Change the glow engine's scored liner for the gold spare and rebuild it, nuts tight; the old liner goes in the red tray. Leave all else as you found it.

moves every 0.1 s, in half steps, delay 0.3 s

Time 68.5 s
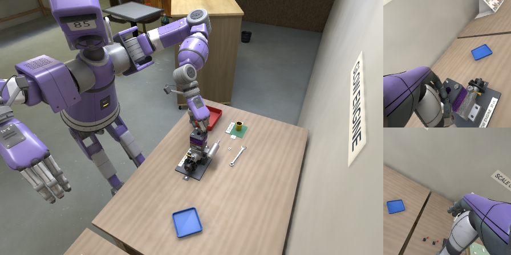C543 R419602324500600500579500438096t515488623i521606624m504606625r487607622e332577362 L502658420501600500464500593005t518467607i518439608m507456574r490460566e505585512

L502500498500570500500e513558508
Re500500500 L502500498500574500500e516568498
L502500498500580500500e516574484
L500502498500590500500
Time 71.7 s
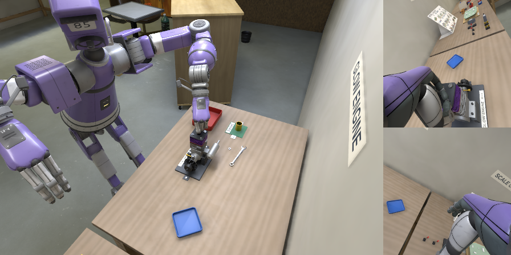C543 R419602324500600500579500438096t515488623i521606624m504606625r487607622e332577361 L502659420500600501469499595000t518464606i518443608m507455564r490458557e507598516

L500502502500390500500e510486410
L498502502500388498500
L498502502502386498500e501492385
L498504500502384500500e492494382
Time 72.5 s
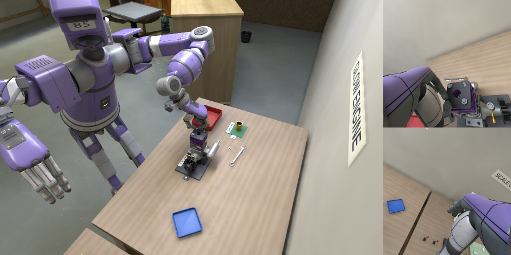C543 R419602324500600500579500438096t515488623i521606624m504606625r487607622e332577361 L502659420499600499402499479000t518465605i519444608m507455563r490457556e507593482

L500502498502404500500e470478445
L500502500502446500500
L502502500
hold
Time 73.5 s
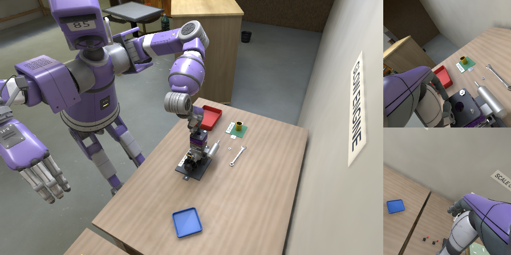C543 R419602324500600500579500438096t515488623i521606624m504606625r487607622e332577361 L501659420501600500453500412000t517465606i519444608m507455563r490457556e499583465

L500498502500594500500t500503500e508476543
L500498502500612500500t500501500i499496500m500501504r500501504
L502498502500612500500t500499500m500501507r500502506e514480575
L502500502500614500500m500501507r500503507
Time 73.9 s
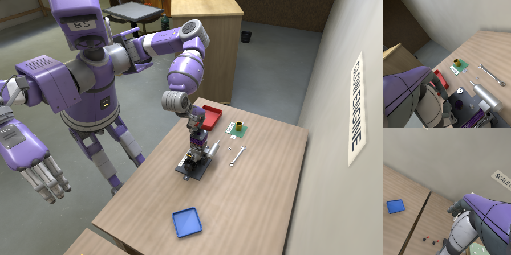C543 R419602324500600500579500438096t515488623i521606624m504606625r487607622e332577361 L501658420500600500427499431004t518467606i519442608m507455563r490457556e500581470

L502500500500614500500m499500506r500501505e518500603
L502500500500614502500r500500504e522528618
L502500500498612502500r500500502
L504500499498610500500m500500502
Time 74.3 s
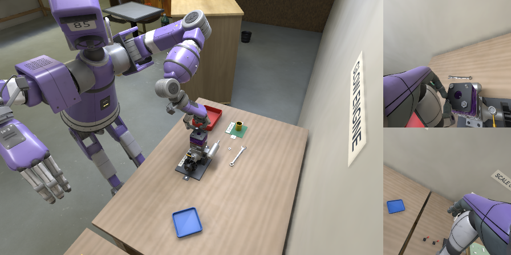C543 R419602324500600500579500438096t515488623i521606624m504606625r487607622e332578361 L502658420500600500400500507005t517467606i518438608m507457570r490460563e503579488

L504500499498604500500i500501500
L504500497500590500500e493510555
L504500497500576502500
L504500497500570502500
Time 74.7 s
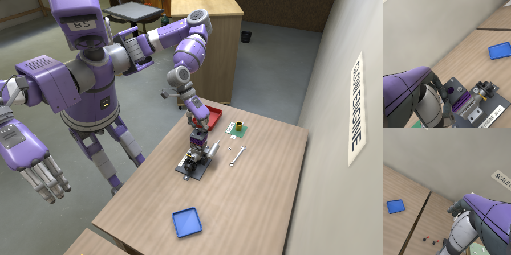C543 R419602324500600500579500438096t515488623i521606624m504606625r487607622e332578361 L502658420500600501436499577005t517467606i518438608m506457574r490460566e505586510

L504500497498568500500r500500501e506530511
L504500497498570500500e513556506
Re500500500 L502500498500570500500e516566498
L500500498500576500500e516570482
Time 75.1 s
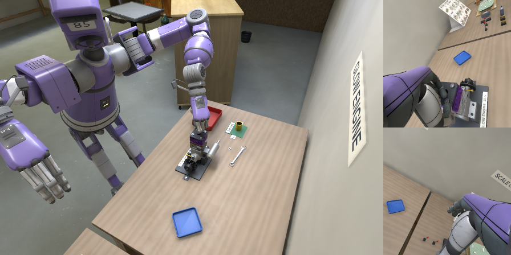C543 R419602324500600500579500438096t515488623i521606624m504606625r487607622e332577361 L502658420500600501488499599004t517467606i518439608m506457574r490460566e505588515

L500500498500590500500
L498502498500604500500
L497502496498612500500
L495500497498616500500e508516398
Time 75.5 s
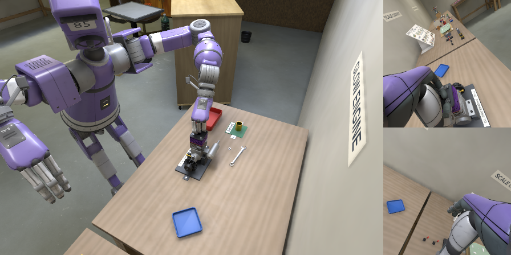C543 R419602324500600500579500438096t515488623i521606624m504606625r487607622e332577361 L502658419500600501548499588004t518467606i518439608m506457574r490460566e508602511

L496504499500616500500
L496504499502604498500
L498504498502564498500
Le497492474
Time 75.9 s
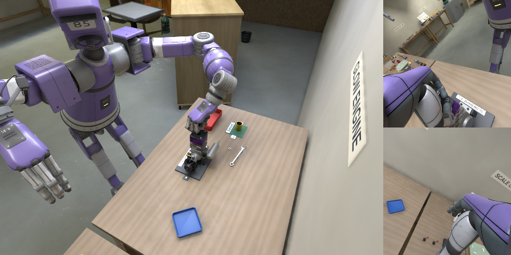C543 R419602324500600500579500438096t515488623i521606624m504606625r487607622e332577361 L502658419500600500594500535004t518467606i518439608m506457574r490460566e510606492

hold
hold
L498500500t500497501i501504500
Lt500496501i501506500
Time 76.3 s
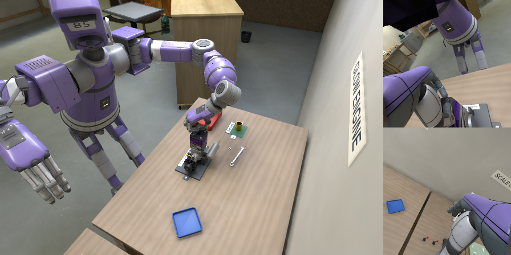C543 R419602324500600500579500438096t515488623i521606624m504606625r487607622e332578361 L501659419500600500600500497004t518467606i518439608m506457574r490460566e509606484

L500498500500498500500t500496500
L500500500500494500500t500502500i500506500
L500500500500484500500t500500498i500503498r500500499
L502500500500468500500t501496497i501505496m500500497r500500497
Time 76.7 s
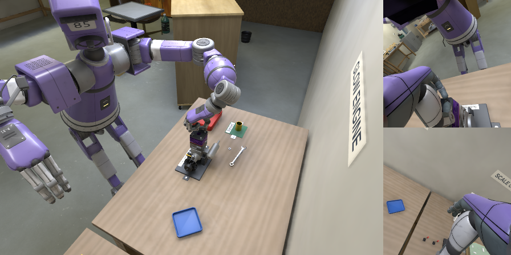C543 R419602324500600500579500438096t515488623i521606624m504606625r487607622e332578361 L501659419501600500600499497000t517465607i519443609m506457574r490460566e509606484

L504500499500436500500t501491495i502507494
L506500499500406500500i502508494m500500497r500500497e503492584
L506500501500388500500t501491496i502510494m500500497r500500497
L505500503498388500500m500500497
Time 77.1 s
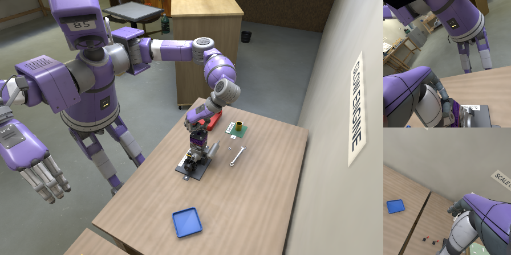C543 R419602324500600500579500438096t515488623i521606624m504606625r487607622e332578361 L501659419501600500599499514000t518465606i519444608m506457573r490460564e510606491

L503500504498394500500m500500497r500500497e487478586
L503500504498402502500t501492497m500500497e485458565
L503502504500412502500m500500497r500499497
L501502504500416500500
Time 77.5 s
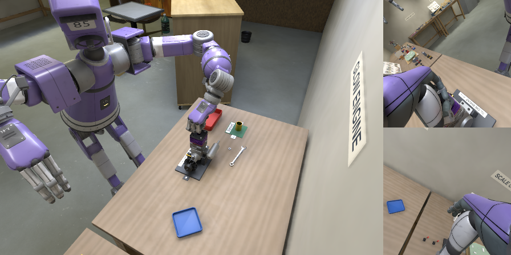C543 R419602324500600500579500438096t515488623i521606624m504606625r487607622e332577361 L502659419501600501560499580000t518464605i520443608m506456569r490460561e509603510

L501502504500422500500m500500497r500499498
Re500500502 L498502502500420500500e499504504
Re500500502 L498502502500414500500m500499498r500499498e507528491
L498502502500406500500
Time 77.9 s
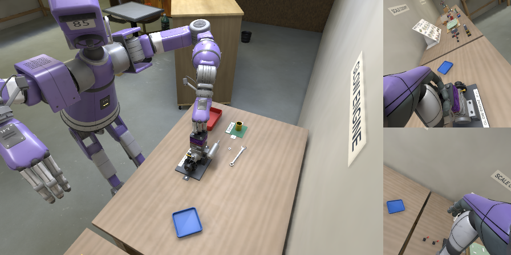C543 R419602324500600500579500438096t515488623i521606624m504606625r487607622e332577361 L502659419500600501502499600000t518464606i520443609m506456565r490459558e506596516

L498502502500400500500
L498502502500392498500
L498502500502386498500e510488392
L498502500502384500500e500478379
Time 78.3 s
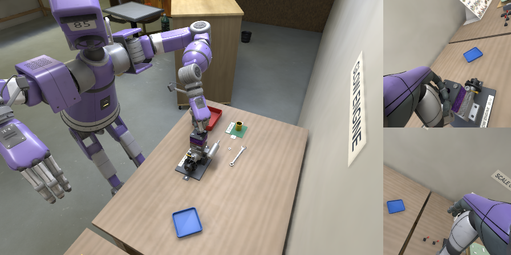C543 R419602324500600500579500438096t515488623i521606624m504606625r487607622e332577361 L502659420499600500441499581000t518464606i520444609m506456563r490458556e508599511

L498502500502386500500
L498502500502386500500e483474391
L498504498504386499500e469446391
Re502500500 L498502498504386499500e456430401
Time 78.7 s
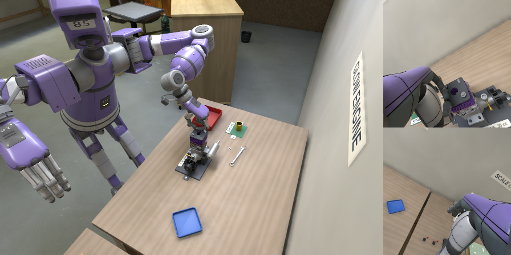C543 R419602324500600500579500438096t515488623i521606624m504606625r487607622e332577361 L502659420499600499401499513000t518464606i520444609m506455563r490458556e509596489

L498502498504388499500e455440419
L500502500502396500500e463466434
L502502500502436500500
L502502500
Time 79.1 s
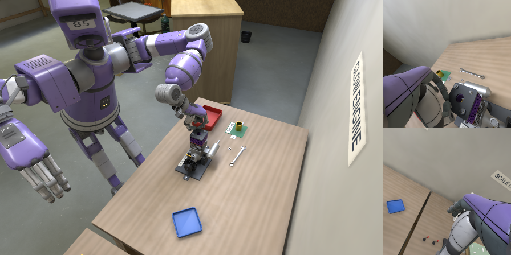C543 R419602324500600500579500438096t515488623i521606624m504606625r487607622e332577361 L501659420500600499430499428000t518464606i520444608m506455563r490458556e501584469

Le495496493
hold
hold
L502502500t501495498i500508495r500499500
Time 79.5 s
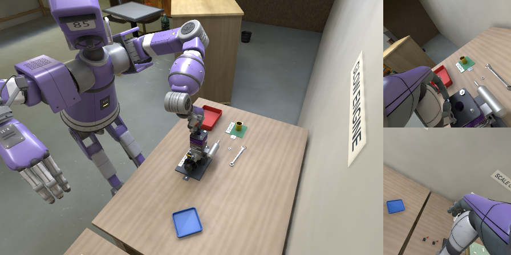C543 R419602324500600500579500438096t515488623i521606624m504606625r487607622e332577361 L501658420500600499453499412000t517464606i520444608m506455563r490458556e498582465

L502502500500502500500t501498500i500502499r500499500
L502502498500512500500t500501500i500499500r500501500
L500500500500528502500t500502500i500498500r500501500
L502498500502562502500t500503500i500497500
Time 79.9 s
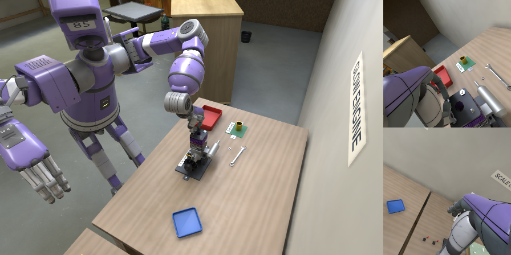C543 R419602324500600500579500438096t515488623i521606624m504606625r487607622e332577361 L501658420500600499453500412000t517465606i519444608m506455563r490457556e498582465

L502496502500594500500t500503500i500497500
L500498502500612500500t500501500i500496500m500501502r500500502e510472561
L500498502500612500500i499498500m500501506r500501505
L502500500500614500500r500501505
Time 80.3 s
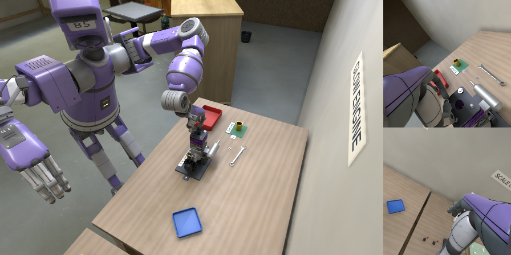C543 R419602324500600500579500438096t515488623i521606624m504606625r487607622e332577361 L501658420500600500427500432003t517467606i520442608m506455563r490458556e499580470

L502500500500612500500m500500506r500501506e529522609
L504500499500612500500t500500501m500500506r500501505
L504500499500614500500r500501504e519546623
L504500499500608500500i499500499
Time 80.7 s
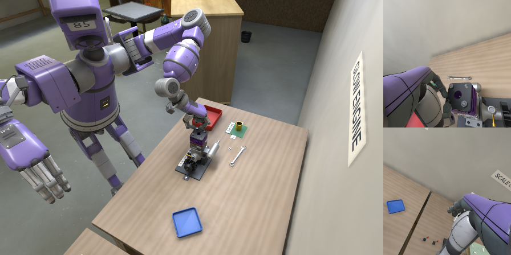C543 R419602324500600500579500438096t515488623i521606624m504606625r487607622e332577361 L502658420500600500401499517005t517467606i519439608m506457569r490459562e503579488

L504500499498602502500r500500501
L504502499498592502500
L504500497498580502500
L504500497500572500500
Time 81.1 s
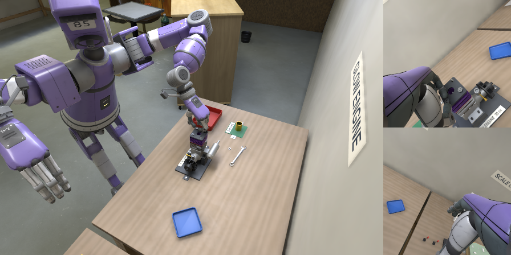C543 R419602324500600500579500438096t515488623i521606624m504606625r487607622e332577361 L502658420500600501436499577005t517467607i518439608m506457574r490460565e505587510

L504498497500570500500e505530509
L502500498500572500500e513556504
Re502500500 L502502498498574500500e515568494
L500500498498582500500e515568478
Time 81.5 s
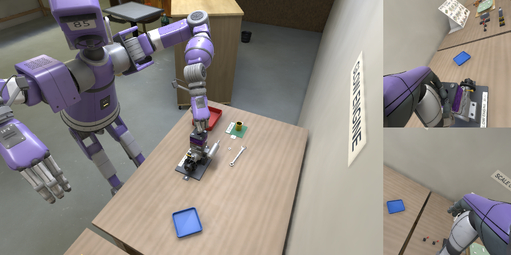C543 R419602324500600500579500438096t515488623i521606624m504606625r487607622e332577361 L502658420500600501488499599005t517467607i518439608m506457574r490460566e505590515

L500500498500598500500
L497500496500610500500
L497500496500614500500
L495502497500616500500e506512394
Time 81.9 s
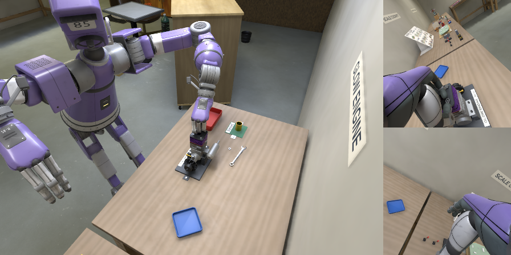C543 R419602324500600500579500438096t515488623i521606624m504606625r487607622e332577361 L502658419500600501544499590005t517467607i518439608m506457574r490460566e509603510

L496506499500616500500
L496506499502596500500
L498502500502550498500
hold
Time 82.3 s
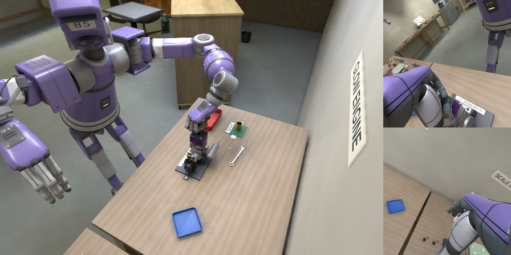C543 R419602324500600500579500438096t515488623i521606624m504606625r487607622e332577361 L502658419500600499598500518005t517467607i518439608m506457574r490460566e510607490

L500500502
Le500492498
hold
hold
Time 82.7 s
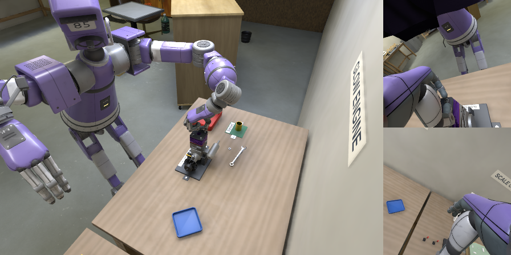C543 R419602324500600500579500438096t515488623i521606624m504606625r487607622e332577361 L501659419500600500600500496005t517467607i518439608m506457574r490460566e509608484

hold
Lt501495500i501505500
L500500500500498500500
L498500500t500496500i500505500
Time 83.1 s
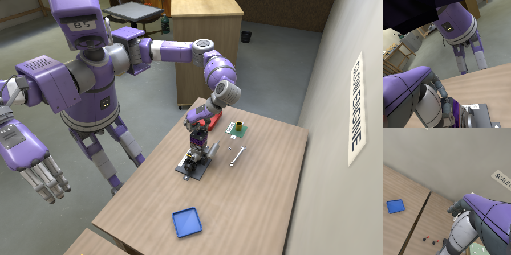C543 R419602324500600500579500438096t515488623i521606624m504606625r487607622e332577361 L501659419500600500600500497004t517467607i518439608m506457574r490460566e509607484

L498500500500496500500t500502499i500500499
L500500500500484500500t500499498i500503498m500500499r500500499
L502500500500468500500t501494496i501506497m500500497r500500497
L504500501500436500500t501492496i502508496e504498562
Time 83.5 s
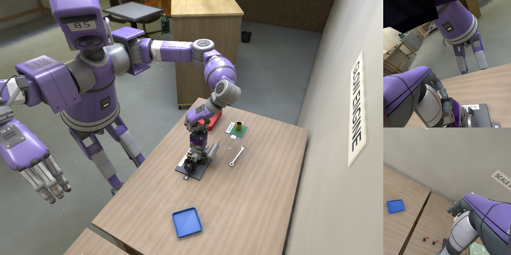C543 R419602324500600500579500438096t515488623i521606624m504606625r487607622e332577361 L501659419501600500600499498000t517465607i518443608m506457574r490460566e509607485

L504502501500406500500m500500497r500500497
L504502501500390500500t501492496i502509495m500500497r500500497e498490603
L505502503498386500500i501509495m500500497
L503502504498394500500m500500497r500499497e487478586
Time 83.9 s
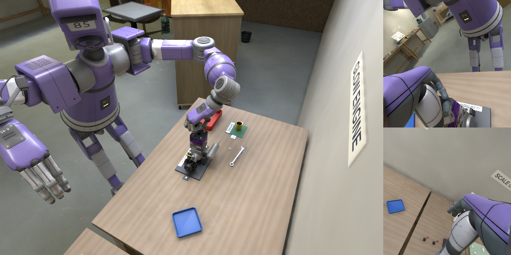C543 R419602324500600500579500438096t515488623i521606624m504606625r487607622e332577361 L502658419501600501592499540000t518464605i520443607m506457571r490460563e510607496

L503502504498406502500m500500497r500499497e486464560
L503502504500410502500m500500497
L501502504500418500500m500500497r500499498
L501502504500420500500
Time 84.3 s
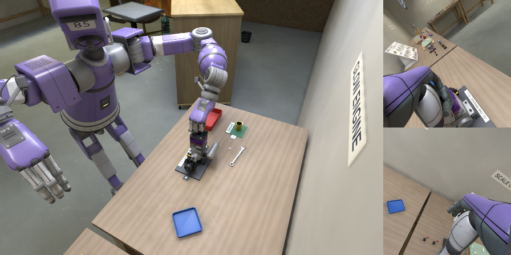C543 R419602324500600500579500438096t515488623i521606624m504606625r487607622e332577361 L502658419500600501538499592000t518464605i519443608m506457567r490459559e508601513

Re500500500 L501504504500418500500e499498504
L501504504500414500500t501492497m500499499r500499499
L500502502500406500500
L500504502500396500500
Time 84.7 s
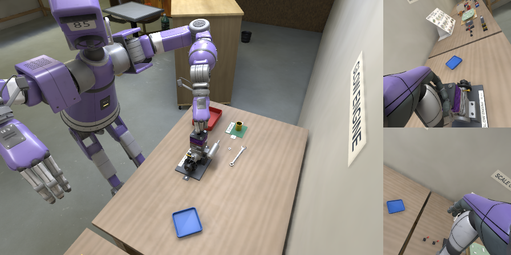C543 R419602324500600500579500438096t515488623i521606624m504606625r487607622e332577361 L502658419499600501480499598000t518464605i519443608m506457564r490458557e506597517

L498504502502390498500e512486410
L498504502502386498500
L498504500502386500500e503492385
L498504500502386500500
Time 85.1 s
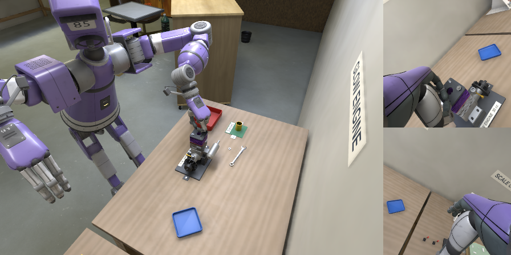C543 R419602324500600500579500438096t515488623i521606624m504606625r487607622e332577361 L502658420499600500420499560000t518464606i519443608m506456563r490457556e508597506

L498504500504386499500e483476387
L498504500504386499500e467442391
Re498496502 L498504500504384499500e454428401
L500504500502386500500e454446413
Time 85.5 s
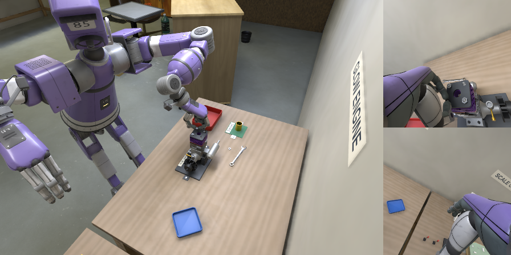C543 R419602324500600500579500438096t515488623i521606624m504606625r487607622e332577361 L501658420499600499401499483000t518464606i519443608m506456563r490457556e508594483

L500504500502396500500e467478436
L502502500502436500500
L502502500502476500500
hold
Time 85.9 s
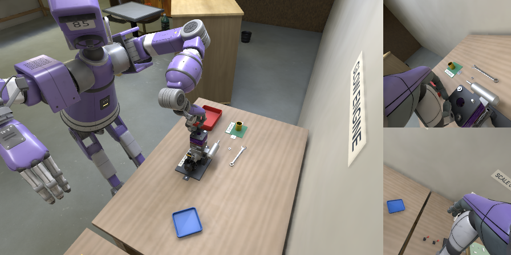C543 R419602324500600500579500438096t515488623i521606624m504606625r487607622e332577362 L501658420500600499444499417000t518464606i519444608m506456563r490457556e499583467

hold
L502504500t501494498i501507496
L502504498500502502500t500498499i500502499
L502502500500512502500t500501500i500499500
L502502500500528502500t500502500i500498500
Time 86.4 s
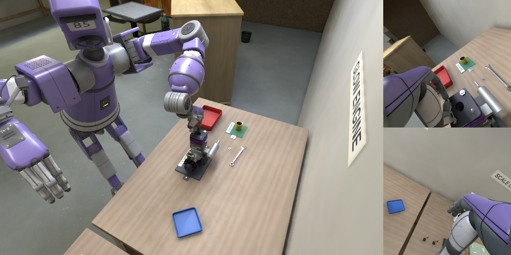C543 R419602324500600500579500438096t515488623i521606624m504606625r487607622e332577362 L501658420501600500453500412000t517464606i519444608m506456563r490457556e499583465

L502500500502562500500t500503501i500497500e503482524
L502496500502594500500
L500496502500612500500t500502500e510474559
L502498502500614500500t501500500i499498500m500501505r500502504
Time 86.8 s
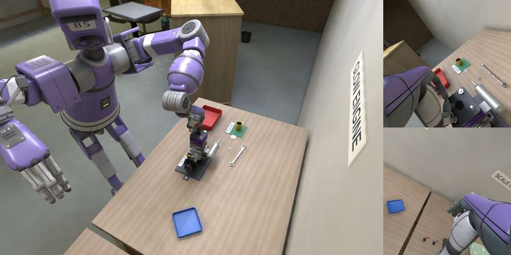C543 R419602324500600500579500438096t515488623i521606624m504606625r487607622e332577362 L501659420500600500434500425003t517466606i519442608m506456563r490457556e499582467

L502500502500614500500m500500506r500503506e519490592
L502500500500616500500m500500506r500502507
L502500500500616502500m500500506r500500506e525534622
L504500499500612502500m500501504r500500504
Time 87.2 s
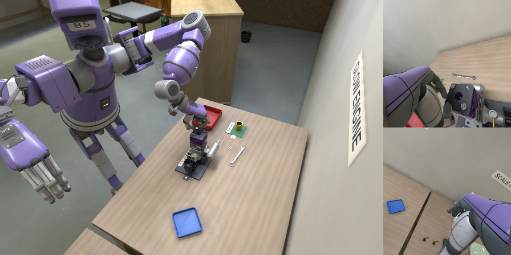C543 R419602324500600500579500438096t515488623i521606624m504606625r487607622e332577362 L502658420500600500400500496005t518467606i518439608m506456567r490459560e502578482

L506500501498606500500m500500503e505534610
L504500499498602500500m500500502
L502500498498592500500e492508560
L504500497498580502500
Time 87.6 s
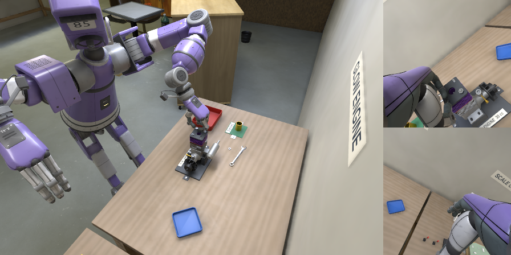C543 R419602324500600500579500438096t515488623i521606624m504606625r487607622e332577362 L502658420500600501429499570005t518467606i518439608m506457573r490460566e505584506

L506498497500572502500e501516520
L505498495500570500500e510542511
L502500498500574500500e515564506
Re500502500 L500502498500576500500e516572496
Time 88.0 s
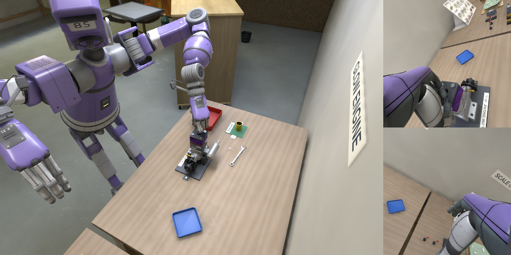C543 R419602324500600500579500438096t515488623i521606624m504606625r487607622e332577362 L502658420500600501482499598005t518467606i518439608m506457574r490460566e504587514

L500500498498582500500e516574482
L500502498498598500500
L500502498500610500500
L497500496500614500500
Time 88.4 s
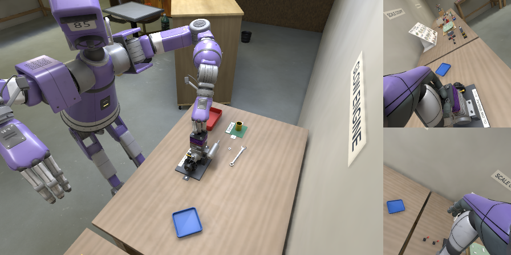C543 R419602324500600500579500438096t515488623i521606624m504606625r487607622e332577362 L502658419500600501544499590005t518467606i518439608m506457574r490460566e508601513

L495500497500614500500
L496504499500616500500e497506391
L496504499500594500500
L498502498502552498500
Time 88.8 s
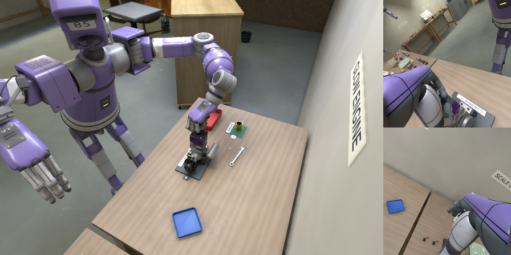C543 R419602324500600500579500438096t515488623i521606624m504606625r487607622e332577362 L502658419500600500592500538005t518467606i518439608m506457574r490460566e510608496

hold
hold
hold
Lt499495500i500505500
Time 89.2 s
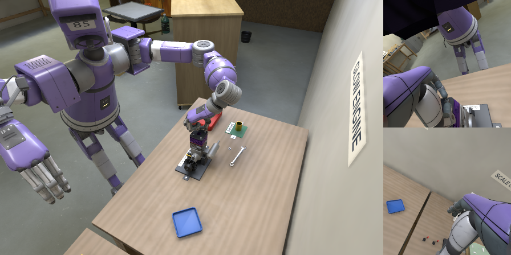C543 R419602324500600500579500438096t515488623i521606624m504606625r487607622e332576362 L501659419499600500600501496005t518467606i518439608m506457574r490460566e509608484

L498500498500498498500
L498500500500496498500i501505500
L500500502500494500500t500503500i500501500
L500500500500484500500t501499498i501503498m500500499r500500499
